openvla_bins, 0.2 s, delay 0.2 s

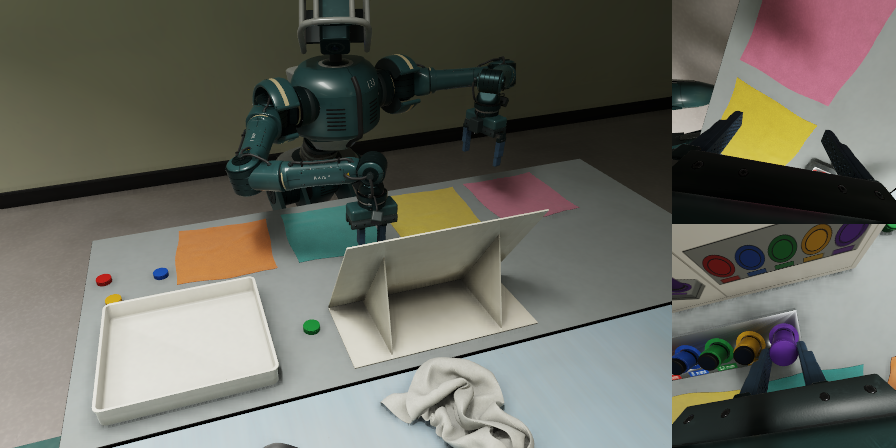R 84 56 1272, 2 85 53, -95 17 -24, 36. L 411 -198 1508, 2 85 53, 52 44 -73, 110. Base. Camera 807, -2 -85 -53

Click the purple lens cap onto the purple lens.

128 130 129 128 128 128 1 128 128 128 128 128 128 255 128 128 128
